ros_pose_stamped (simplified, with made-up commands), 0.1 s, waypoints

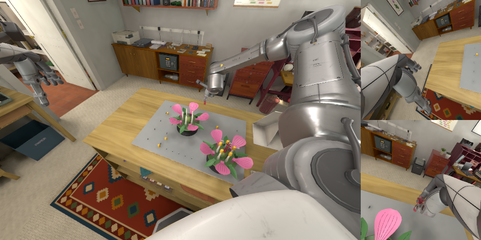R 665 -475 190, 23 11 -97, 56 -83 4, 0, tips 17 38 134, 19 57 136, 7 47 71, -11 45 62. L 587 192 483, 0 0 -100, -100 0 0, 104, tips 9 10 133, 25 -112 135, 6 -113 135, -11 -113 131. Base. Head -25 47. Camera 129 -34 694, 62 -29 -73, -42 -91 0
right_pose: {position: {x: 0.6649, y: -0.4754, z: 0.1896}, orientation: {x: -0.947, y: -0.293, z: -0.127, w: 0.020}}
right_gripper: {position: 0.0000}
right_thumb: {thumb_x: 0.0165, thumb_y: 0.0382, thumb_z: 0.1340}
right_index: {index_x: 0.0190, index_y: 0.0570, index_z: 0.1360}
right_middle: {middle_x: 0.0066, middle_y: 0.0468, middle_z: 0.0705}
right_ring: {ring_x: -0.0107, ring_y: 0.0446, ring_z: 0.0623}
left_pose: {position: {x: 0.5871, y: 0.1915, z: 0.4831}, orientation: {x: 0.707, y: -0.707, z: -0.001, w: 0.000}}
left_gripper: {position: 0.1037}
left_thumb: {thumb_x: 0.0088, thumb_y: 0.0099, thumb_z: 0.1331}
left_index: {index_x: 0.0249, index_y: -0.1125, index_z: 0.1348}
left_middle: {middle_x: 0.0065, middle_y: -0.1125, middle_z: 0.1353}
left_ring: {ring_x: -0.0114, ring_y: -0.1133, ring_z: 0.1313}
base: {forward: 0.0000, left: 0.0000, turn_left: 0.000}
head: {pan: -0.432, tilt: 0.818}

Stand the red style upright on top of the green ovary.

right_pose: {position: {x: 0.6407, y: -0.4009, z: 0.2374}, orientation: {x: -0.952, y: -0.278, z: -0.127, w: 0.016}}
right_gripper: {position: 0.0005}
right_thumb: {thumb_x: 0.0195, thumb_y: 0.0612, thumb_z: 0.1250}
right_index: {index_x: 0.0217, index_y: 0.0350, index_z: 0.1260}
right_middle: {middle_x: 0.0066, middle_y: 0.0478, middle_z: 0.0685}
right_ring: {ring_x: -0.0107, ring_y: 0.0470, ring_z: 0.0601}
left_pose: {position: {x: 0.5870, y: 0.1912, z: 0.4832}, orientation: {x: 0.707, y: -0.707, z: -0.001, w: 0.000}}
base: {forward: 0.0002, left: 0.0004, turn_left: 0.000}
head: {pan: -0.445, tilt: 0.819}
